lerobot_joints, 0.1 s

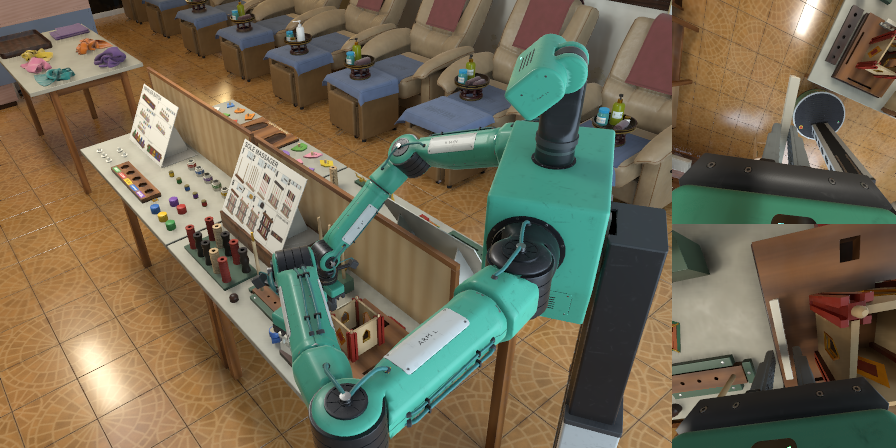R joints 72 17 -122 63 -90 48 -8, 633 -142 915, 1 1 -100, -86 51 0, 26. L joints 89 69 -91 125 89 -89 37, 462 322 1273, 0 0 -100, -32 -95 0, 11. Torso joints 937. Base. Camera 26 1068 2166, 35 -75 -57, -92 -38 -7
{"right_j1.pos": 71.8, "right_j2.pos": 17.0, "right_j3.pos": -121.8, "right_j4.pos": 62.9, "right_j5.pos": -90.4, "right_j6.pos": 48.5, "right_j7.pos": -8.3, "right_grip.pos": 24, "left_j1.pos": 89.2, "left_j2.pos": 68.7, "left_j3.pos": -91.3, "left_j4.pos": 124.6, "left_j5.pos": 88.5, "left_j6.pos": -88.6, "left_j7.pos": 37.2, "left_grip.pos": 10, "t1.pos": 937.3, "forward.pos": 0.0, "left.pos": 0.0, "turn_left.pos": 0.0}

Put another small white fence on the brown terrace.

{"right_j1.pos": 77.1, "right_j2.pos": 20.3, "right_j3.pos": -121.6, "right_j4.pos": 71.1, "right_j5.pos": -91.0, "right_j6.pos": 51.3, "right_j7.pos": -4.7, "right_grip.pos": 24, "left_j1.pos": 85.2, "left_j2.pos": 62.5, "left_j3.pos": -92.9, "left_j4.pos": 123.0, "left_j5.pos": 83.9, "left_j6.pos": -85.1, "left_j7.pos": 40.6, "left_grip.pos": 6, "t1.pos": 937.4, "forward.pos": 0.0, "left.pos": 0.1, "turn_left.pos": 0.0}
